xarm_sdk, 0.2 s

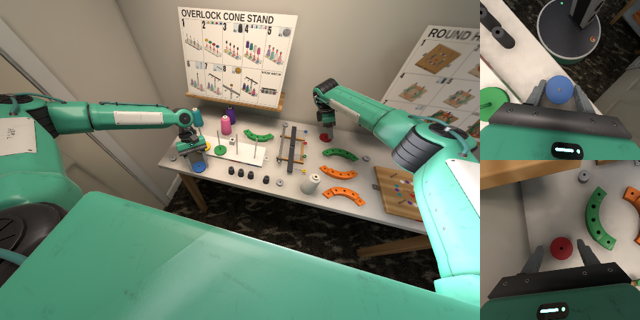R 776 -242 55, -1 -47 -88, -100 0 0, 69. L 446 293 16, -38 -30 -88, -64 77 1, 57. Base. Camera 126 21 588, 56 16 -81, 27 -96 0
right.set_servo_cartesian([775.9, -241.9, 54.7, 179.7, -27.7, -90.0])
right.set_gripper_position(532)
left.set_servo_cartesian([446.0, 293.1, 15.7, 179.2, -28.8, -140.2])
left.set_gripper_position(439)
base.move(0.0, 0.0, 0.0)

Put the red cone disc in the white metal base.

left.set_servo_cartesian([446.6, 291.7, 34.6, 179.2, -28.9, -140.1])
left.set_gripper_position(362)
